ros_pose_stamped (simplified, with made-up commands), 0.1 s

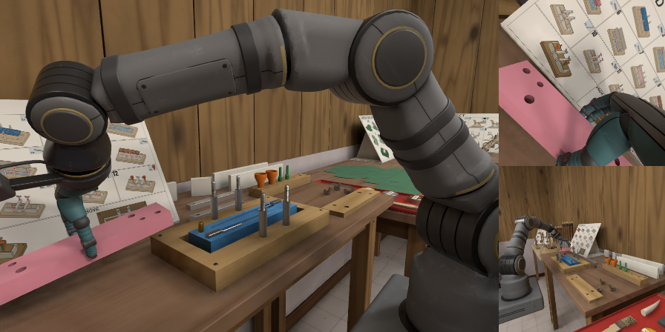R 458 351 63, 0 -14 -99, 99 -12 2, 51, tips 13 7 105, 20 70 105, 5 71 105. Base. Camera 31 473 238, 67 -72 -18, -74 -68 -1
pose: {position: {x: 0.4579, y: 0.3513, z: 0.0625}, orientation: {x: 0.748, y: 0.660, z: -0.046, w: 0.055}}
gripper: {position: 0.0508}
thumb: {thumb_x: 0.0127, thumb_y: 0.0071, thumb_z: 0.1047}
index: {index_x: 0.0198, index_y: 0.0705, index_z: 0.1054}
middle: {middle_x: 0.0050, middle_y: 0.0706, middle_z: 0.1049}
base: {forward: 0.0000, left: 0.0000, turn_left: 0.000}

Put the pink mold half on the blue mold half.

pose: {position: {x: 0.4572, y: 0.3502, z: 0.0739}, orientation: {x: 0.748, y: 0.660, z: -0.046, w: 0.055}}
gripper: {position: 0.0358}
thumb: {thumb_x: 0.0139, thumb_y: 0.0311, thumb_z: 0.1010}
index: {index_x: 0.0189, index_y: 0.0572, index_z: 0.1043}
middle: {middle_x: 0.0047, middle_y: 0.0584, middle_z: 0.1022}
base: {forward: 0.0000, left: -0.0001, turn_left: 0.000}
